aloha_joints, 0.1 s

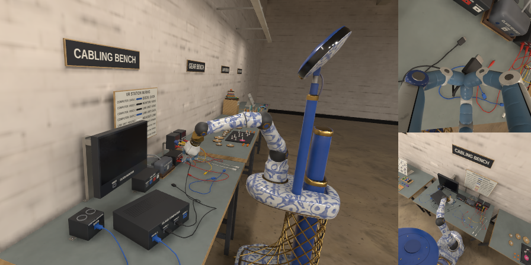R joints -71 42 -45 74 -3 63 134, 556 304 210, 44 -31 -84, -15 -95 27, 0, tips 0 -8 134, 5 3 131, -6 7 135. Torso joints 530. Base. Camera 95 1515 702, 30 -92 -24, -95 -32 6
[-1.233, 0.736, -0.778, 1.285, -0.061, 1.095, 2.331, 0.00, 0.000, -0.008, 0.134, 0.005, 0.003, 0.131, -0.006, 0.007, 0.135, 0.530, 0.000, 0.000, 0.000]

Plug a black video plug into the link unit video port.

[-1.233, 0.740, -0.777, 1.280, -0.061, 1.099, 2.332, 0.18, 0.000, 0.016, 0.112, -0.020, -0.012, 0.102, 0.021, -0.012, 0.098, 0.530, 0.000, 0.037, 0.000]
